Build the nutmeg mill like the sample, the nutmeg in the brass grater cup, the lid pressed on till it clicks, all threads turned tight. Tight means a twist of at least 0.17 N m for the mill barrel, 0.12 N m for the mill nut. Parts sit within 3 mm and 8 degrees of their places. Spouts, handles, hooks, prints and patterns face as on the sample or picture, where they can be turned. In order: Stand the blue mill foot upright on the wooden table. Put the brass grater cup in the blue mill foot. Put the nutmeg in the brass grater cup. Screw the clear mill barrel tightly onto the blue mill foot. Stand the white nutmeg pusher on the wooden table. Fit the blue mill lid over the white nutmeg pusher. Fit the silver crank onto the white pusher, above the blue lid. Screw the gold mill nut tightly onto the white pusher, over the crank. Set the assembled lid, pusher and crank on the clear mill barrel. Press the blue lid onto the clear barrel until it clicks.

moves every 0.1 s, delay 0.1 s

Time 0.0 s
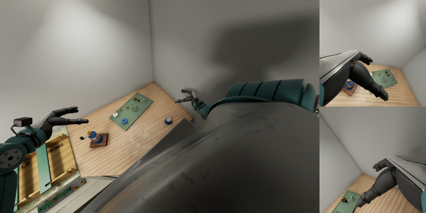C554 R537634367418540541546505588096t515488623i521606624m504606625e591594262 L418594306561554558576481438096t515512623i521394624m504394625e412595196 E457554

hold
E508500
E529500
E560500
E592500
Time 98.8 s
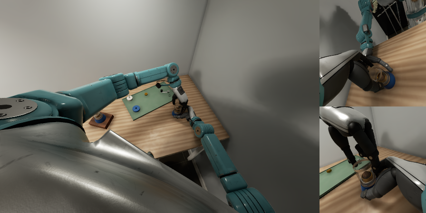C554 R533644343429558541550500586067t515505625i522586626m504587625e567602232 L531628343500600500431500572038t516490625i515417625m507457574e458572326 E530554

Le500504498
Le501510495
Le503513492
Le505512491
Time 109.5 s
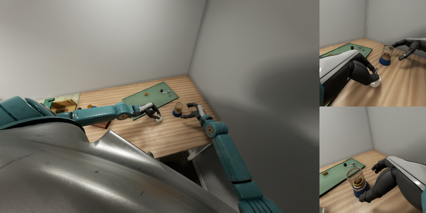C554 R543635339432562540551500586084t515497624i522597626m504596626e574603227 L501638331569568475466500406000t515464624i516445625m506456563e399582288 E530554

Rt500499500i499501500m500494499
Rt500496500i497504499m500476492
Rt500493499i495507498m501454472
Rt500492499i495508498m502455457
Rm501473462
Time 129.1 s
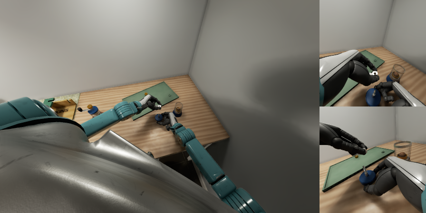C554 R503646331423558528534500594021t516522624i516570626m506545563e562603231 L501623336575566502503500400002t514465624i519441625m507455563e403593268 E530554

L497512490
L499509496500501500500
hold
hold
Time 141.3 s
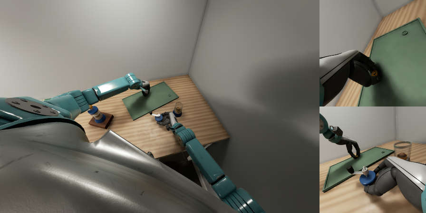C554 R503645331423558528535500594021t514521624i514569625m506545563e562604230 L477643383500600500465500406016t515469624i524439625m506437626e417580310 E530554

Lt501489497i499506498
L500501500
Lm500506497
Lt501488497
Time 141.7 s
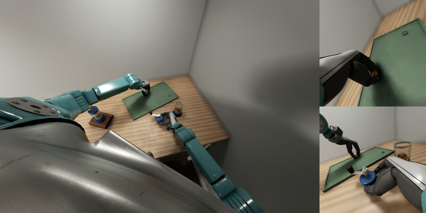C554 R503645331423558528535500594021t514521624i514569625m506545563e562604230 L477643383500600500465500406016t516469624i524440625m507437626e417580310 E530554

hold
hold
L502489496500499500500
L505478490500497500500
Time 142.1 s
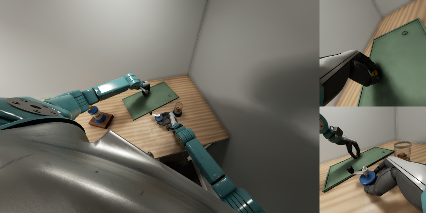C554 R503645331423558528534500594021t514521624i514569625m506545563e562604230 L478643383500600500466500406016t516469624i524440625m507437625e417580310 E530554

R500501500e503498503 L512474476500492500500t500489497i499504499m499506498
Re504498503 L518477462499487500500e497503495
L521480455500485500500i499505499
L522483454500484500500t501487496i499506498m500507497
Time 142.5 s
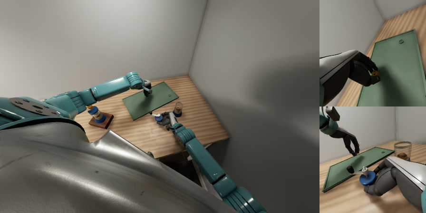C554 R503645331423558528534500594021t514521624i514569625m506545563e564603231 L483632371500600500479500402016t515469624i523439625m506437625e415581308 E530554

L522485452500483500500t501486496i499507498m500508497
L523486452499483501500t501485495
L523487452499484501500
L522487454499485500500
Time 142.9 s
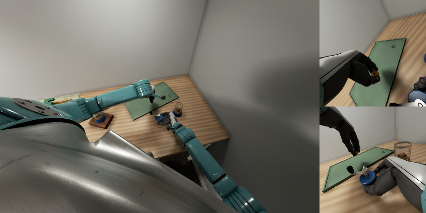C554 R503645331423558528534500594021t514521624i514569625m506545563e564603231 L493626350500600500504500400015t516469624i523440625m506437625e425590304 E530554

L518492463499488500500e529516494
L514497472500491500500e525514493
L513499478500493500500t500489497i499505498e533530464
L508506483499494501500t500491497i499504498m500507497e532534450
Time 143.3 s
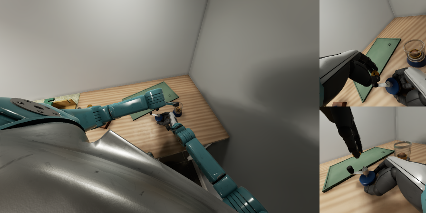C554 R503645331423558528534500594021t514521624i514569625m506545563e564603231 L500622336501600501520501402015t516468624i524440625m506437625e438600297 E530554

L503513488499496501500t500489497i499505498e518520464
L501511494500498501500t500490498i500504499
Lt501489497
hold
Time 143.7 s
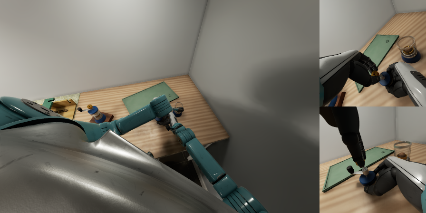C554 R503645331423558528534500594021t514521624i514569625m506545563e564603231 L501626331500600500525500403015t515470624i524440625m507437625e442605287 E530554

hold
L501501501501500499500
L502502501502500498500
L502504501502500498500
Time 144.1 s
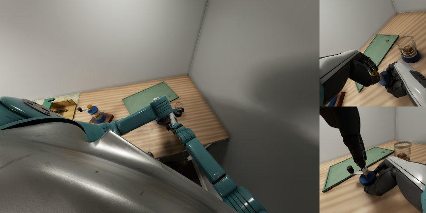C554 R503645331423558528534500594021t514521624i514569625m506545563e564603231 L502626331501600501525501403015t516469624i524440625m507437625e442605287 E530554

Rt502524494 L501505500
L500505500
L500504500
L500505500
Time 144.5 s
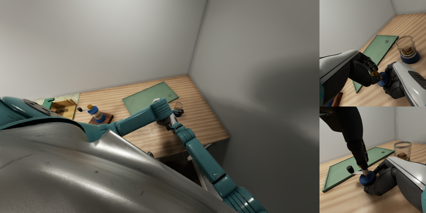C554 R503645331423558528535500594021t514521624i514569625m506545563e564603231 L502628332502600502525502403015t516469624i524440625m507438625e441605286 E530554

L500506500t501488497
R500500500 L500498501t501489497i499503499
hold
hold
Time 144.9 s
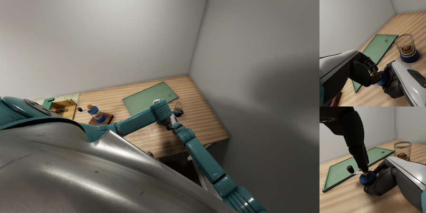C554 R503645331423558528534500594021t515521624i514569625m506545563e564603231 L502629331502600502525501403015t516469624i524441625m507437625e441605286 E530554

hold
hold
hold
L500498500
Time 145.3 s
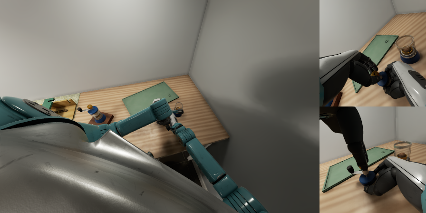C554 R503645331423558528535500594021t515521624i514569625m506545563e564603231 L502628332502600502525502403015t516469624i524440625m507438625e441605286 E530554

L500497500
hold
hold
hold
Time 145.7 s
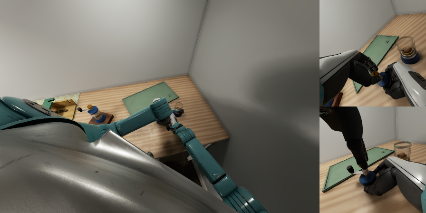C554 R503645331423558528535500594021t515521624i514569625m506545563e564603231 L502628332502600502525502403015t516469624i524440625m507438625e442605286 E530554

L500500500500500499500
L499500500501500497500
L498501500501500497500
L499504500
L500506500
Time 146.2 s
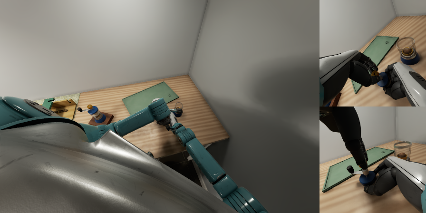C554 R503645331423558528535500594021t514521624i514569625m506545563e564603231 L502628332505600503526502403015t516469624i524440625m507438625e440605285 E530554

L500500500i499504499
Lt500487496i499505498
hold
Lm499507497
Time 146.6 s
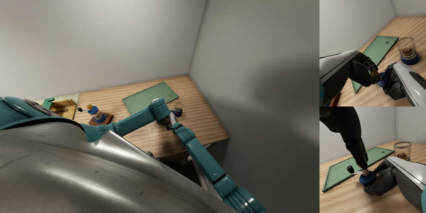C554 R503645331423558528534500594021t514521624i514569625m506545563e564603231 L502628332505600503526502403015t516469624i524441625m507437625e440605285 E530554

hold
hold
Lt501489497i499504499
L500499499t500490497i499503499m500506498
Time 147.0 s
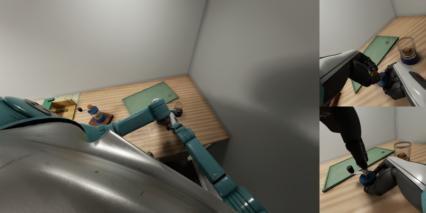C554 R503645331423558528535500594021t514521624i514569625m506545563e564603231 L502628332505600503526502403015t516469624i524441625m506438625e440605285 E530554

L500498499
hold
hold
hold
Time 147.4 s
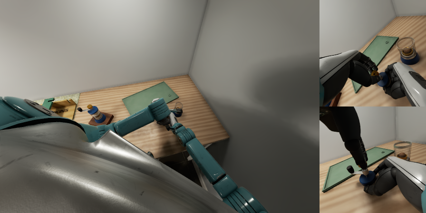C554 R503645331423558528535500594021t514521624i514569625m506545563e564603231 L502627331505600503525502403015t515469624i524440625m506437625e440605285 E530554

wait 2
L500502500
L500504500
L500505500
L500506501
L500499500i499504499m500507497
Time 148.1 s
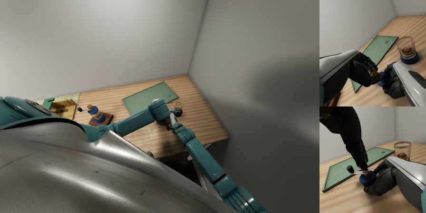C554 R503645331423558528535500594021t515521624i514569625m506545563e564603231 L502629331505600503526502403015t515469624i524440625m506437625e440606284 E530554

hold
hold
L500498501
hold
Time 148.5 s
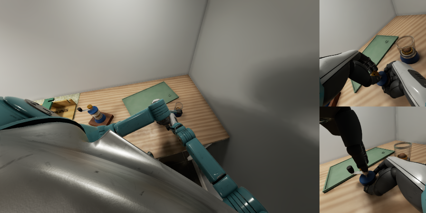C554 R503645331423558528534500594021t514521624i514569625m506545563e564603231 L502629331505600503526502403015t515469624i523440625m506437625e440606284 E530554

hold
L500499500
L500497500
hold
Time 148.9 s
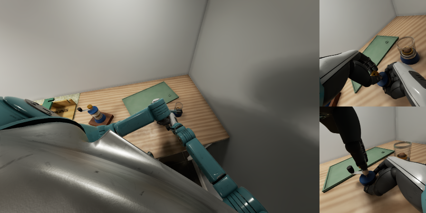C554 R503645331423558528534500594021t514521624i514569625m506545563e564603231 L502628331505600503525502403015t515469624i523440625m506438625e440605285 E530554

hold
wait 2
L500500499
L500501499
L500503499
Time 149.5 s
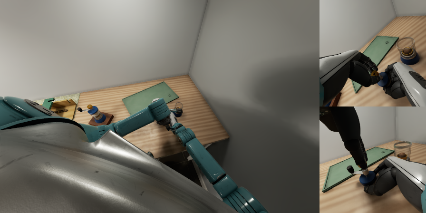C554 R503645331423558528535500594021t514521624i514569625m506545563e564603231 L502628331505600503525502403015t515469624i523440625m506438625e440606285 E530554

L500504500
L500504500
L500504500
L500504500
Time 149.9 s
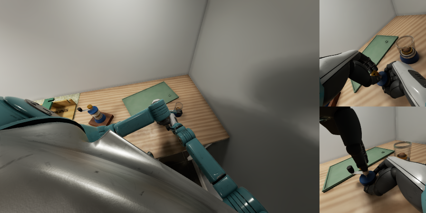C554 R503645331423558528534500594021t514521624i514569625m506545563e564603231 L502629331505600503526502403015t515469624i523440625m506438625e440606284 E530554

L500503500
Rt500524494
L500502500t500488497
Lt500487496i499505498m500507497
L500500500t500485496i499506498m500508497
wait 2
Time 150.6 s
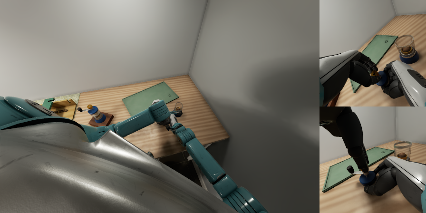C554 R503645331423558528535500594021t514521624i514569625m506545563e564603231 L502630331505600503526502403015t515469624i523441625m506438624e440606284 E530554

hold
hold
hold
L499500500500523500500t500490497i500503499m500506498
L499500500500547500500
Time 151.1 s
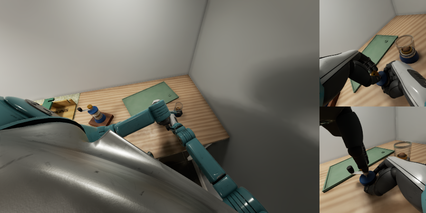C554 R503645331423558528535500594021t514521624i514569625m506545563e563603231 L502630331505600502513502401015t515469624i524441625m506438625e435605285 E530554

L499501500500556500500t500489497e439468525
L500500500500552500500t500487497i499504499m500507498
L499500500500533499500t500485496m500508497
L499500501500512499500i499505499
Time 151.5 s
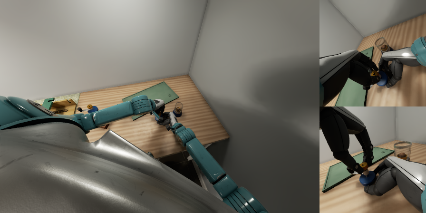C554 R503645331423558528535500594021t514521624i514569625m506545563e564603231 L502630331505600499447502415015t515469624i524441625m507438625e415592294 E530554

Li499505498
hold
L500500500500504500500
L500501500500524500500t500490497i499502499m499506497
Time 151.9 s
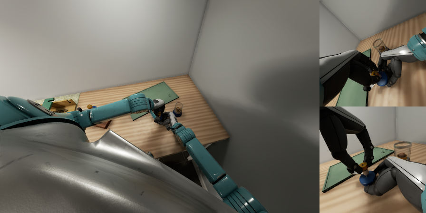C554 R503645331423558528535500594021t514521624i514569625m506545563e564603231 L502630331505600498444502417015t515469624i524441625m507438625e414591294 E530554

L500501500500544500500
L500501500499552500500t500488496i499503499m499507497
L500501500499552500500t501486496i499505499m500508498e495456537
L500500501499550499500t501485495m500508497e506460537
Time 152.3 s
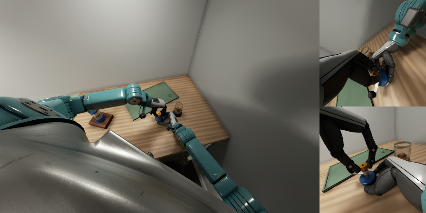C554 R503645331423558528535500594021t514521624i514569625m506545563e564603231 L502630330502600495404501473015t515469624i523441625m506438624e409575308 E530554

L499501503500548499500e516476530
L499501502500549500500i499505498
L500501501499553500500
L501501501499556500500
